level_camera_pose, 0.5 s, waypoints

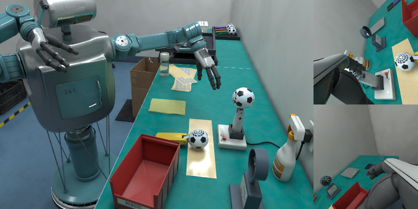R -266 238 686, 83 56 5, 4 3 -100, 96, tips 15 -12 123, 21 106 124, 4 106 125. L 213 417 899, 19 98 0, -39 8 92, 96, tips 15 12 123, 21 -106 124, 4 -106 125. Camera 649, 0 51 86, 100 0 0
R434560421583556505504503400096t500500500i500500500m500500500 L553604475519598500461508592096t500500500i500500500m500500500

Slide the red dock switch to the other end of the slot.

R434560422 L552617458546588492516500599096
